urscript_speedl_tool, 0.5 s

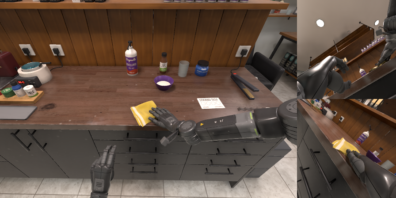R 61 581 465, -18 93 31, -48 -36 80, 30, tips 56 104 74, 27 144 96, 4 154 101, -18 145 97, -40 123 85. L -142 539 303, 12 12 99, -1 99 -12, 30, tips 11 -28 124, 21 -75 126, 4 -73 126, -10 -43 56, -22 -42 51. Base. Head 0 39. Camera 1445, 0 64 77, 100 0 0

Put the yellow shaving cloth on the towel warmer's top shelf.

speedl(in_tool([-0.002, 0.006, 0.004, -0.01, 0.07, -0.21]), a=5) # right
rq_move(180) # right
set_thumb([0.000, 0.000, 0.000]) # right
set_index([0.001, -0.001, 0.002]) # right
set_middle([0.000, -0.004, 0.003]) # right
set_ring([0.000, 0.000, 0.000]) # right
set_little([0.000, 0.000, 0.000]) # right
speedl(in_tool([0.000, 0.000, 0.000, 0.00, 0.00, 0.00]), a=5) # left
rq_move(174) # left
set_thumb([0.000, 0.000, 0.000]) # left
set_index([0.000, 0.000, 0.000]) # left
set_middle([0.000, 0.000, 0.000]) # left
set_ring([0.000, 0.000, 0.000]) # left
set_little([0.000, 0.000, 0.000]) # left
set_base([0.000, 0.000, 0.000])
set_head([0.00, 0.00])
